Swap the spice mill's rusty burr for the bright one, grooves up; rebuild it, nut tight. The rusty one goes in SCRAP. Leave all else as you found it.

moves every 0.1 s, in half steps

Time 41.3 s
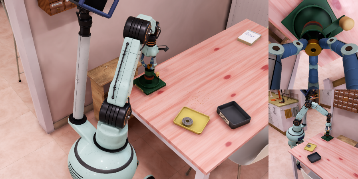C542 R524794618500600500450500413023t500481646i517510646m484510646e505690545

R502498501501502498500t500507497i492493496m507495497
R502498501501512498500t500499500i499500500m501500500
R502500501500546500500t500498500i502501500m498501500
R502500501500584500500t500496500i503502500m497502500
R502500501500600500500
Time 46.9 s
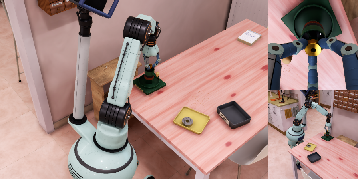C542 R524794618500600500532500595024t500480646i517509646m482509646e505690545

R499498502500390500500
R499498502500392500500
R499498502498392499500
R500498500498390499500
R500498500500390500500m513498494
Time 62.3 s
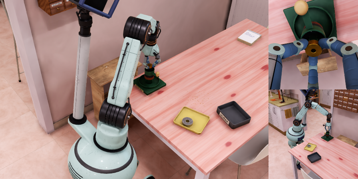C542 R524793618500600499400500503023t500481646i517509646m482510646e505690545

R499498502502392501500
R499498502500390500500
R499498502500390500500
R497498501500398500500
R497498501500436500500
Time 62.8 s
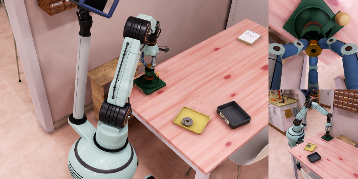C542 R525793618500600499444500417023t500481646i517509646m482510646e505690545

hold
hold
Rm512493495
Rt500507497i491496496m509495496
R498498499502502501500t500503499i497499499m503498499
R498498499502512501500t500499500i501501500m499501500
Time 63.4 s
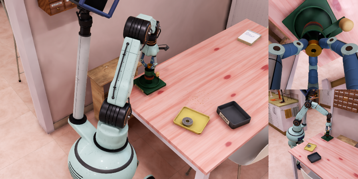C542 R524793618500600500452500412025t500481647i518510646m481510646e505690545

R498498499500548500500t500497500i503502500m497502500
R499500502500584500500t500496500i503502500m497502500
R500500500500600500500
R500500500500602500500t500497500i501501500m499500500
R500500500500602500500
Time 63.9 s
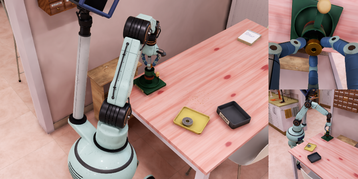C542 R524793619500600500403500475033t500476647i521512646m479512647e505690545

R500500500500602500500
R500500500500604500500t500499500i501501500
R500500500500604500500m500501500
R500500500500604500500
R500500500500604500500
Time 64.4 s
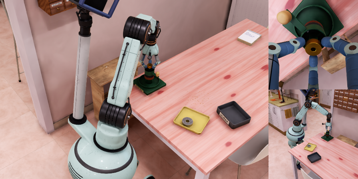C542 R524793619500600500425500566035t500475647i522513646m479513647e505690545

R500500500500602500500
R500500500500604500500
R500500500500604500500
R500500500500602500500
R500500500500604500500
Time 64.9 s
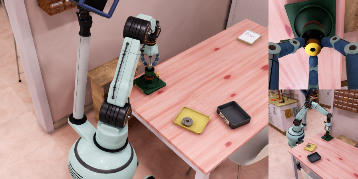C542 R524793619500600500512500599035t500475647i522513647m479513647e505690545

R500500500500604500500
R500500500501602498500
R500500500501602498500
R500500500502604501500
R500500500502604501500
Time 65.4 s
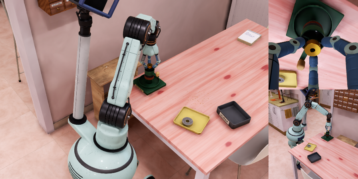C542 R524793619500600500589500545035t500475647i522513647m479513647e505690545

R501500498500604500500
R500500500500602500500
R500500500500604500500
R500500500500602500500
R500500500501604498500
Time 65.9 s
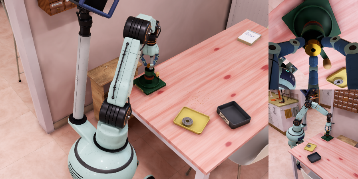C542 R524793619500600500588500452035t500475647i522513647m479513647e505690545

R500500500501604498500
R500500500502602501500
R500500500502604501500
R500500500500604500500
R500500500500596500500
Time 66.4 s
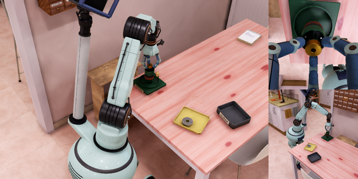C542 R524793619500600500510500401035t500475647i522513647m479513647e505690545

R500500500500560500500
hold
R500500500500504500500
hold
hold
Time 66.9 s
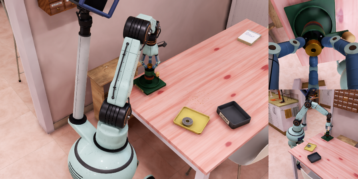C542 R524793619500600500492500400035t500475647i522513647m479513647e505690545

R500500500500498500500t500505500i496498500m504497500
R500500500500496500500
R500500500500490500500t500505500i496498500m504497500
R500500500500478500500t500505500i496498500m500500499
R500500500500444500500t500501500i496498500
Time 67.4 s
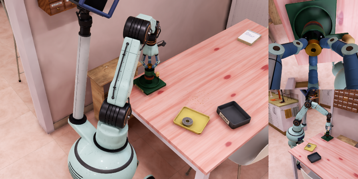C542 R524793619500600500506500400027t500480647i518511647m480511647e505690545

R500500500500410500500t500502499i498498499m504498499
R500500500500392500500t500505498i495495497m509495498
R500500500500390500500t500507497i494494496m509495497
R500500500500390500500t500508497i493493496m509495496
R499500502500392500500t500509496
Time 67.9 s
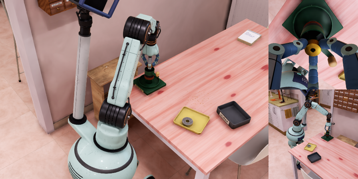C542 R524793618500600500587500451024t500480647i517511646m482510646e505690545

R499498502500390500500i493493496m509495496
R500498500500390500500
R500498500500390500500t500508497
R500498500498390499500
R500498500498390499500
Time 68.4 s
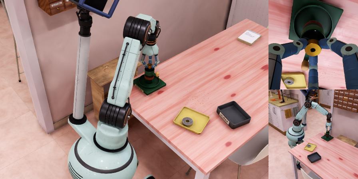C542 R524793619500600500586500550024t500480647i517510646m483510646e505690545

R500498500500390500500
R500498500500392500500
R502498501500392500500i493492496m508494496
R502498501500390500500
R500498500500392500500
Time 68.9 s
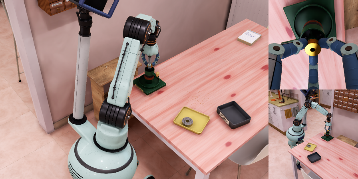C542 R524792619500600500502500600024t500480647i518509646m483510646e505690545

R500498500498392499500
R500498500498390499500
R500500500500388500500
R500500500500390500500
R500498500498392499500
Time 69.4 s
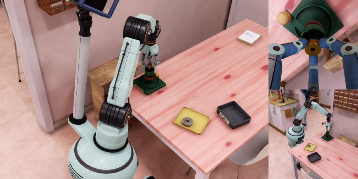C542 R524792619500600500415500552024t500480647i518509646m483510646e505690544

R502498501498390499500m506493496
R500500500500390500500
R500500500500392500500
R502500501500390500500
R502498501500390500500
